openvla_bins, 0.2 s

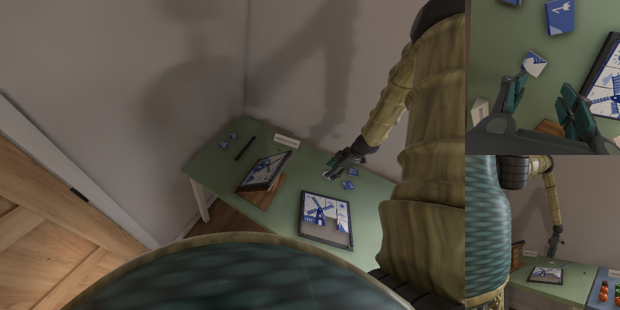R 497 77 964, -20 53 82, -40 72 -56, 62. Camera 883, 0 -64 -77

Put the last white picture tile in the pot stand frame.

135 122 148 127 144 158 142
